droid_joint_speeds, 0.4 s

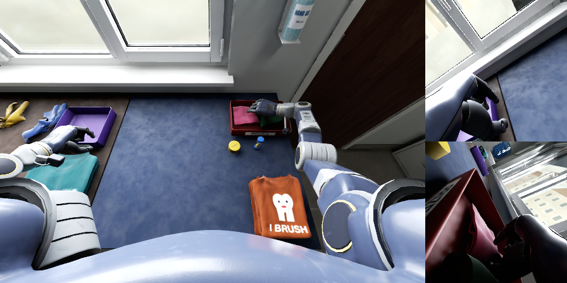R joints 24 52 -15 16 85 -77 -139, 645 -214 36, 50 38 -78, 0 90 43, 20, tips 16 22 125, 15 70 125, 7 43 73, -10 40 65, -22 39 58. L joints -57 -62 86 106 88 -46 -26, 378 457 182, 29 -10 -95, -96 0 -29, 17, tips 15 -24 125, 15 -70 125, 6 -43 74, -10 -40 66, -22 -39 59. Torso joints 593. Base. Head 0 60. Camera 99 1 677, 50 0 -87, 0 -100 0

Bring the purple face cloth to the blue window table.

[0.01, -0.02, -0.01, 0.06, -0.01, -0.01, 0.04, 0.82, -0.003, 0.012, 0.000, 0.000, 0.000, 0.000, 0.000, 0.000, 0.000, 0.000, 0.000, 0.000, 0.000, 0.000, 0.000, 0.00, 0.00, 0.00, 0.00, 0.00, 0.00, 0.00, 0.81, 0.000, 0.000, 0.000, 0.000, 0.000, 0.000, 0.000, 0.000, 0.000, 0.000, 0.000, 0.000, 0.000, 0.000, 0.000, 0.000, 0.000, 0.000, 0.000, 0.00, 0.00]
